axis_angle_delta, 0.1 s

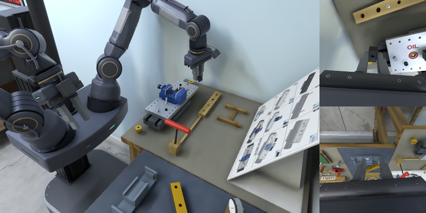R 315 -171 160, 49 5 -87, -11 99 0, 30. L 432 365 90, 5 19 -98, -37 -91 -19, 19. Base. Camera 729 -433 547, -42 68 -60, 84 54 2

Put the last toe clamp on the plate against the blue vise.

right position: 0.0 0.0 0.0
left position: -0.6 -4.8 2.4; rotation: 0.11 0.09 -0.99 15.1; gripper: 0.0
base: 0.0 0.0 0.0
